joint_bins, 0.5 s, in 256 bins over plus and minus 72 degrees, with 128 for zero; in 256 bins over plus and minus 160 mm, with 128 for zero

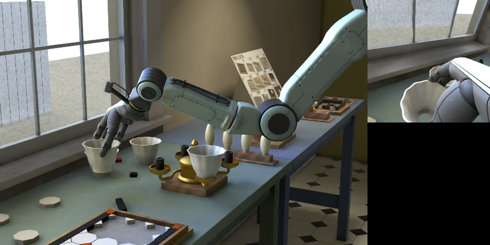R joints 4 33 80 -31 -79 83, 802 -149 945, 47 7 -88, 15 -99 0, 90, tips 19 6 148, 31 118 149, 8 112 150, -13 51 68. Torso joints 644. Base. Camera 712 1388 1377, -9 -97 -23, -100 10 0

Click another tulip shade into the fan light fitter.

130 112 172 126 99 111 167 128 128 128 128 128 128 128 128 128 128 128 128 128 128 128 128
